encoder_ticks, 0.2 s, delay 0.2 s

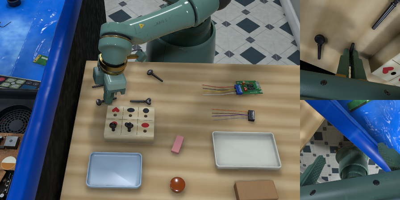R joints 125 22 -100 91 -104 107 -147, 519 -78 204, 0 0 -100, 0 -100 0, 110. L joints 92 12 -82 42 106 -89 19, 702 141 14, 15 -11 -98, 59 81 0, 6. Torso joints 227. Camera 1094 542 721, -51 -34 -79, -57 82 2
3465,2299,913,3085,861,3269,374,110,3093,2185,1109,2520,3259,1034,2264,6,227

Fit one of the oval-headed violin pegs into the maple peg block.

3466,2298,914,3085,861,3270,374,110,3107,2248,1125,2615,3287,986,2243,6,227
